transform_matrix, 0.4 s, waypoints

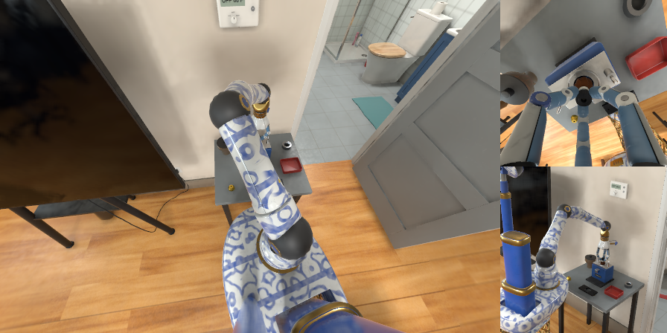R 564 -122 839, 0 0 -100, -97 -25 0, 19, tips 0 -17 146, 15 9 146, -16 8 146. Base. Camera 7 127 1476, 52 -19 -83, -34 -94 0
matrix: 0.250 -0.968 -0.002 0.564 -0.968 -0.250 0.001 -0.122 -0.002 0.002 -1.000 0.839; gripper: 0.019; thumb: 0.000 -0.017 0.146; index: 0.015 0.009 0.146; middle: -0.016 0.008 0.146
base: 0.000 0.000 0.000

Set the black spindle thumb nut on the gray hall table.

matrix: 0.920 -0.391 -0.002 0.564 -0.391 -0.920 -0.001 -0.123 -0.002 0.002 -1.000 0.840; gripper: 0.004; thumb: 0.000 -0.005 0.142; index: 0.003 0.002 0.140; middle: -0.002 0.003 0.139
